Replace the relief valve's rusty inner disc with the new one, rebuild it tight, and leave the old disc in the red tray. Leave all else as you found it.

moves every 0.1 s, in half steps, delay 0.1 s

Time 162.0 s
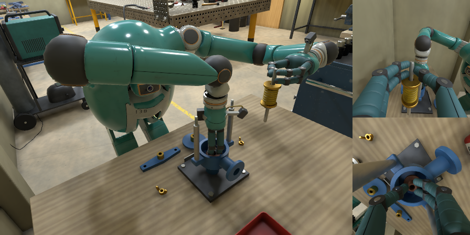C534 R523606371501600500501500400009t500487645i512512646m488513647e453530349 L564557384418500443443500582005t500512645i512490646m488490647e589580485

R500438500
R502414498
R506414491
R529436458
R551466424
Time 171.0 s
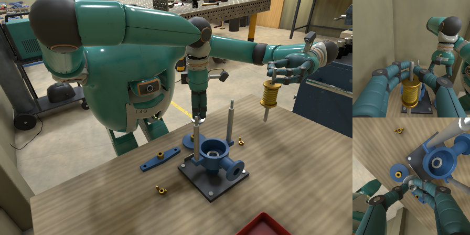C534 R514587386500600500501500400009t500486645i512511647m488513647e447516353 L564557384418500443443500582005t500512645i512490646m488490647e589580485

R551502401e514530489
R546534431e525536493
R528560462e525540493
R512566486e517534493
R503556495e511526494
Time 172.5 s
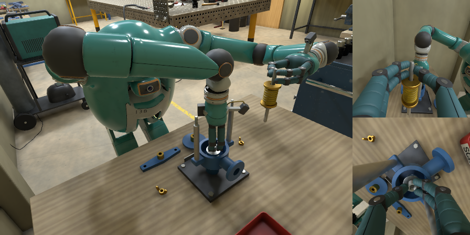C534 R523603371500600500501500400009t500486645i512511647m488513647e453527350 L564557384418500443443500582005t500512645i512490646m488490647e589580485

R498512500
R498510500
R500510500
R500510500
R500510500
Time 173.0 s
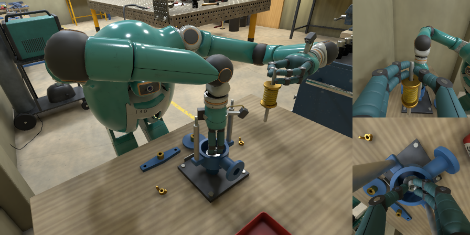C534 R523606370500600500501500400009t500486645i512511647m488513647e453529350 L564557384418500443443500582005t500512645i512490646m488490647e589580485

R500508500
R500498500
hold
hold
hold
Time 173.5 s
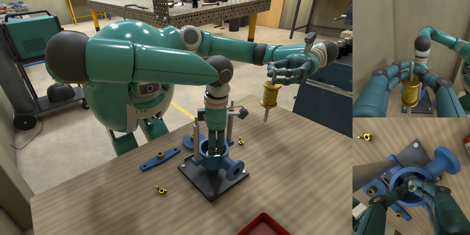C534 R523606370500600500501500400009t500486645i512511647m488513647e453529350 L564557384418500443443500582005t500512645i512490646m488490647e589580485

hold
hold
R498502502t500504499i500497499m500496499
Rt500501500i500499500m500499500
R500500500t500499500i500501500m500501500
R500496500t500498500i500503500m500503500
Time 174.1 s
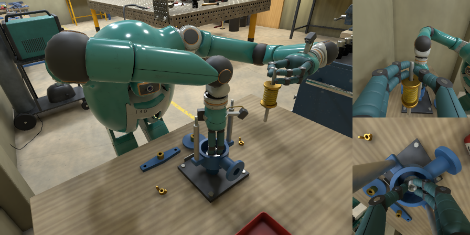C534 R523606371500600500501500400010t500485646i512512647m488513647e453529350 L564557384418500443443500582005t500512645i512490646m488490647e589580485

R500472500t500497500i500504500m500504500
R500444500t500497500i500504500m500504500
R500424500i500504500
R495420505t500498500i500504500m500502500
R477436533t500493500i500508500m500507500
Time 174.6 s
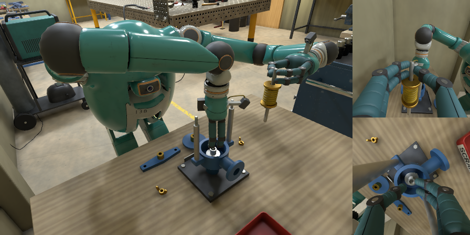C534 R523596371500600500501500400018t500482646i512516647m488518647e452525351 L564557384418500443443500582005t500512645i512490646m488490647e589580485

R457460563e475458509
R442486586500502502500e477462510
R443506598e490472512
R463536598e517490515
R484558592e545504522
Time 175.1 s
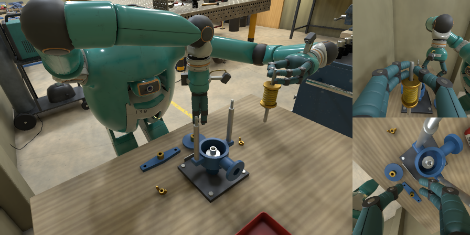C534 R511588390500600499500499400032t500475646i512524647m488524647e449515354 L564557384418500443443500582005t500512645i512490646m488490647e589580485

R498582580e559524522
R505590562502500500500e559534520
R505580536e545534514
R503560514
R500534502
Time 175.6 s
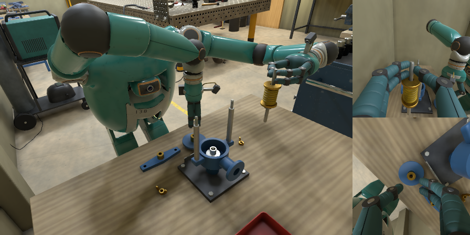C534 R511609407499600500500500400033t500475646i512524647m488524647e462522359 L564557384418500443443500582005t500512645i512490646m488490647e589580485

hold
hold
hold
R500526500
R500552498t500505500i500494500m500495500
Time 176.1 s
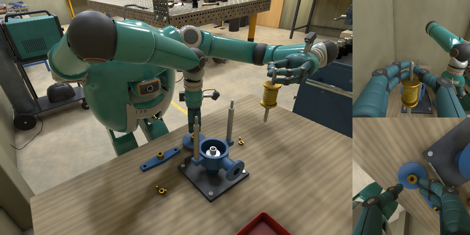C534 R511612407500600500500500400033t500475646i512524647m488524647e462523359 L564557384418500443443500582005t500512645i512490646m488490647e589580485

R500558498t500506500m500494500
R502548500t500506500i500493500m500494500
R500528500t500506499i500493499m500494499
R498510500t500501499i500498499m500497499
Rt500508497i500493497m500494498
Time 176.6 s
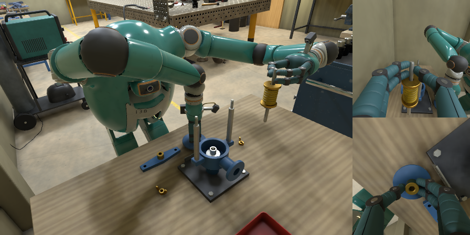C534 R511624406500600500500500400021t500480646i512518647m488518647e465530358 L564557384418500443443500582005t500512645i512490646m488490647e589580485

Rt500515494i500488495m500490496
Rt500521491i500484494m500486494
R500500500m500486495
Rt500519492
hold
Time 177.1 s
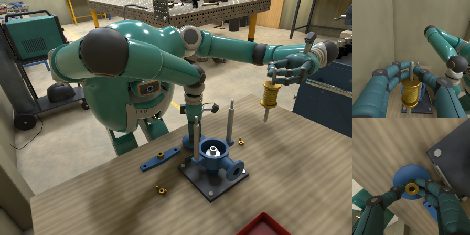C534 R511624406500600500500500400018t500482645i512517646m488517646e466530358 L564557384418500443443500582005t500512645i512490646m488490647e589580485

hold
R500472498
R497442496e480464500
R494410489e463442499
R486390480
R483380473
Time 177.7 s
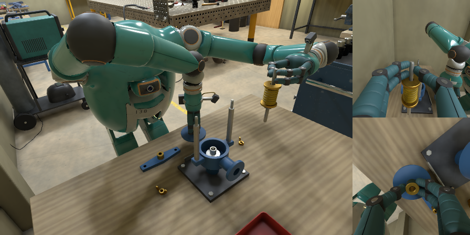C534 R510611405500600500500500400018t500482645i512517647m488517646e461523358 L564557384418500443443500582005t500512645i512490646m488490647e589580485

R485388464
R506410442500498500500
R528434420e467492486
R546466406e490510488
R555492402e508524490
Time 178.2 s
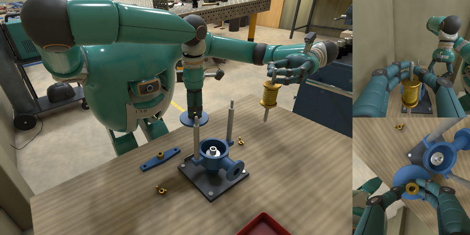C534 R512587389500600501501501400018t500482645i512517647m488518646e447514354 L564557384418500443443500582005t500512645i512490646m488490647e588580485

R554512407e519534490
R547522422e521532494
R526536455e517528495
R510544486e511524494
R500528500e503512495
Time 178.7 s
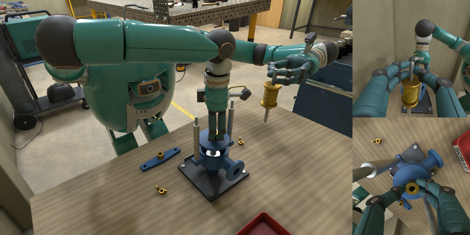C534 R523593370499600501501501400018t500482645i512517647m488518646e451523351 L564557384418500443443500582005t500512645i512490646m488490647e589580485

R498508502e502502500
Re500496502
hold
R500496502
hold
